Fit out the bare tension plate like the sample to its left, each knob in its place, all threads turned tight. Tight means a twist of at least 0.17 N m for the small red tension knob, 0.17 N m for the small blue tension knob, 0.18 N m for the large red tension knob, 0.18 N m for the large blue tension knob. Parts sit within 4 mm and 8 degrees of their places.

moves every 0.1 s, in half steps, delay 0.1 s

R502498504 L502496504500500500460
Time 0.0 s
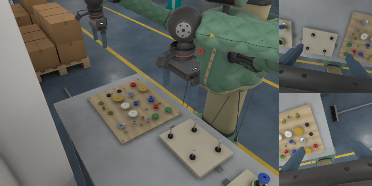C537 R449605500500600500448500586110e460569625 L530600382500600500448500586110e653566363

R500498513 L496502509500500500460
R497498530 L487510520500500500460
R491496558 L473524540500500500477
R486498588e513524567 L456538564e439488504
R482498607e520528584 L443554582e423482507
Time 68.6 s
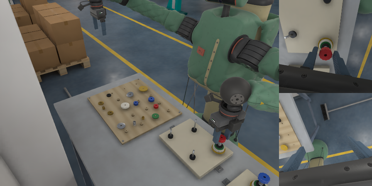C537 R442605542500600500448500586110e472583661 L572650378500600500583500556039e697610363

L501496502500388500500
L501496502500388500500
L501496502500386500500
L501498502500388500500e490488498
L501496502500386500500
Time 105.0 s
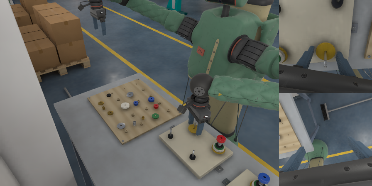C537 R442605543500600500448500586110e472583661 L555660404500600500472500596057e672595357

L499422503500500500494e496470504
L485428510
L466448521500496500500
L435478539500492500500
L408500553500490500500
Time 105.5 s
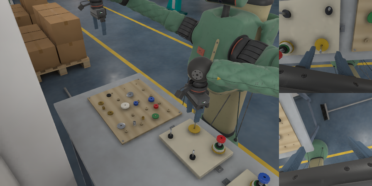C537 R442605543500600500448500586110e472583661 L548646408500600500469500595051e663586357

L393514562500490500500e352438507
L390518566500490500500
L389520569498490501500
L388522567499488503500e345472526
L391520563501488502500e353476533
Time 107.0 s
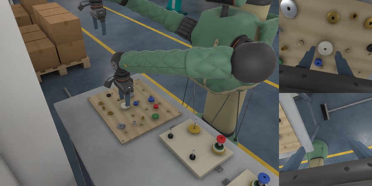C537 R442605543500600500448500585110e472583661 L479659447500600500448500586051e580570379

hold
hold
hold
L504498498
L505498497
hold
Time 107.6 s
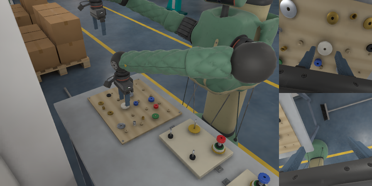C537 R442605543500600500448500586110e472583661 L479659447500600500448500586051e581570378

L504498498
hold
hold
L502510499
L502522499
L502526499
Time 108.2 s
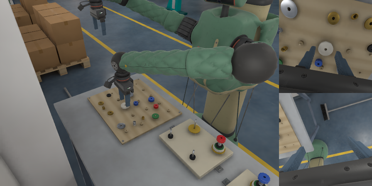C537 R442605543500600500448500586110e472583661 L479660447500600500448500586051e581571378

L504522498
L504512500
hold
hold
L502496499500500500486
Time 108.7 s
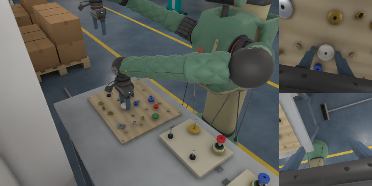C537 R442605543500600500448500586110e472583661 L480665447500600500448500586051e580573378

hold
L502498499
hold
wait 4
L502484499
L504466498
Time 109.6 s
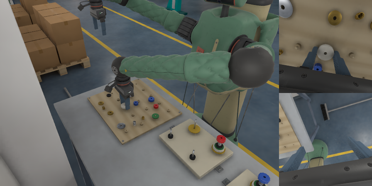C537 R442605543500600500448500586110e472583661 L480665447500600500448500586041e580573378

L516438492e518478500
L534424483500498500500e537470493
L564432466500494500500e565480474
L590456448500490500500e589492460
L611476436502488499500e608504453
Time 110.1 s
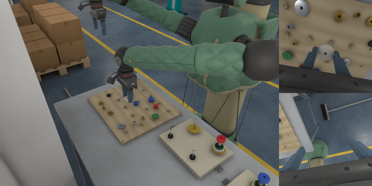C537 R442605543500600500448500585110e472583661 L488650442500600499446500584041e595566373

L616486433502488499500e615512454
L617490435500488500500e618518459
L617492435499488498500e622524462
L619492434499488498500e628532465
L616492433499488498500e631538471
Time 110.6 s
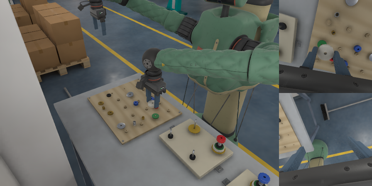C537 R442605543500600500448500586110e472583661 L518647425499600500437500578041e630571362

L618492432499488498500e633548476
L615492434499488498500e632550483
L608492439500490500500e625554491
L598494445500490500500e613556497
L572494460
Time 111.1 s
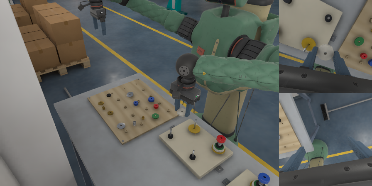C537 R442605543500600500448500586110e472583661 L547646409499600500430499571041e666585358

L546496475499496498500
L519496488
L505498497
hold
hold
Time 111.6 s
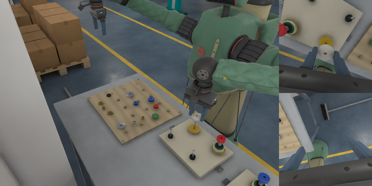C537 R442605543500600500448500586110e472583661 L555645404500600500428500569041e673589359

L503496501
hold
L501496502
hold
hold
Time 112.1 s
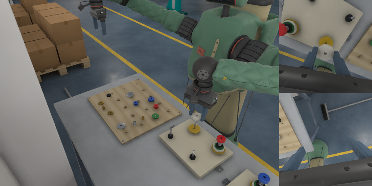C537 R442605543500600500448500586110e472583661 L555645404500600500428500569041e673589359

hold
L501508502
L501518502500502500500
L503528501500514500500
L503532501500534500500
L503524501500564500500e489506496
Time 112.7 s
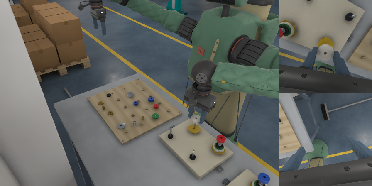C537 R442605543500600500448500586110e472583661 L555651404500600500436500577041e673591358

L501512502500584500500e489502496
L501504502500560500500
L503504501500526500500
hold
hold
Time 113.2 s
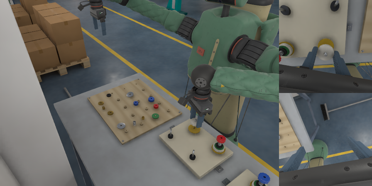C537 R442605543500600500448500586110e472583661 L555653404500600500472500596041e673592358

L501514502
L501532502
L501538502
L503534501
L503518501
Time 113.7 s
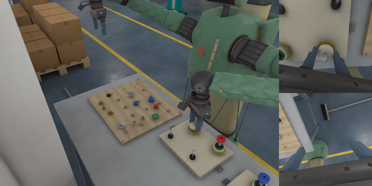C537 R442605543500600500448500586110e472583661 L555660404500600500472500596041e672595357

hold
hold
hold
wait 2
L500498500500500500510
L500498500500500500508
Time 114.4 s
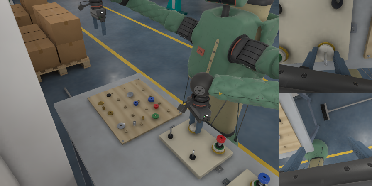C537 R442605543500600500448500586110e472583661 L555661404500600500472500596041e672595357

hold
hold
hold
hold
L503482501
L503464501e495482503
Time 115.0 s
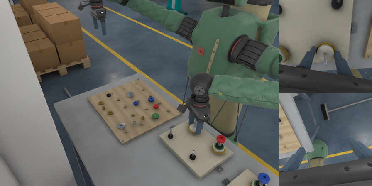C537 R442605543500600500448500586110e472583661 L555661404500600500472500596049e672595357

L501440502e496474504
L497428504500500500494e491470504
L482440513500496500500
L460466527500492500500
L432498543499488498500
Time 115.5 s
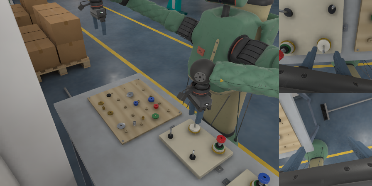C537 R442605543500600500448500586110e472583661 L551647407500600500469500595043e667587358

L410522556500482500500e369446501
L396534565500480500500e351450505
L397536567500480500500e348456513
L402536564501482502500e355466519
L415532554499484503500
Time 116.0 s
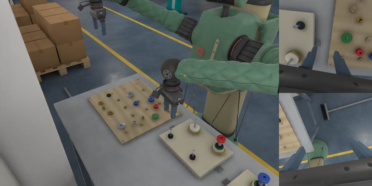C537 R442605543500600500448500585110e472583661 L525655422501600500454500589043e633574360

L439522539499488503500
L462512523501492502500
L485504510
L496500502501498502500
hold
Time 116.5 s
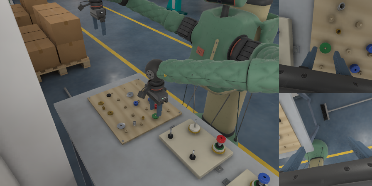C537 R442605543500600500448500585110e472583661 L515659428500600500448500586043e620573363

hold
hold
hold
L504500498
hold
hold
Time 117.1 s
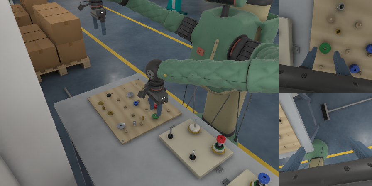C537 R442605543500600500448500586110e472583661 L515659428500600500448500586043e620573362

hold
L502510499
L502524499
L504530500
L504526500
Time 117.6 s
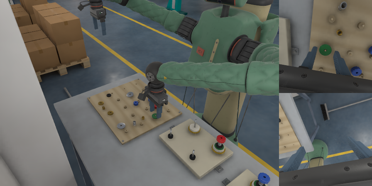C537 R442605543500600500448500586110e472583661 L516664428500600500448500586043e619575362

L502512499
hold
hold
L503496501500500500486
hold
hold
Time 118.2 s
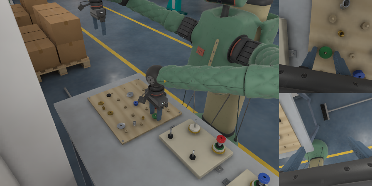C537 R442605543500600500448500586110e472583661 L516665428500600500448500586042e618576362

hold
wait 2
L502484499e493494504
L505466497e503484505
L516438492
L533422481500496500500
